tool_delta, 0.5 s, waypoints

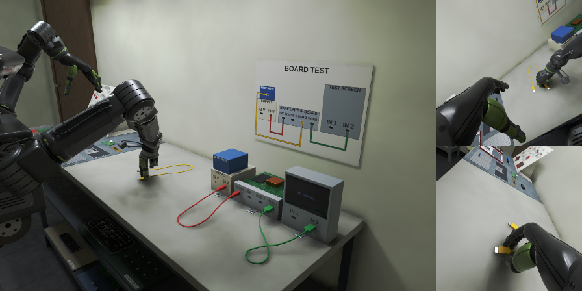R -296 507 1151, -5 100 0, -32 -1 95, 13, tips 15 35 123, 24 62 125, 6 63 124, -10 41 59, -22 40 53. L -494 162 1143, 0 100 0, -75 0 -67, 96, tips 15 12 123, 21 -106 124, 4 -106 125, -13 -107 122, -28 -104 102. Base. Camera 521, 0 31 95, 100 0 0

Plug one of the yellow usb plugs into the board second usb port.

R504502501502501472502t500498501i499497500m500502501r500501504l501500503 L501500500500500500500 B500500500
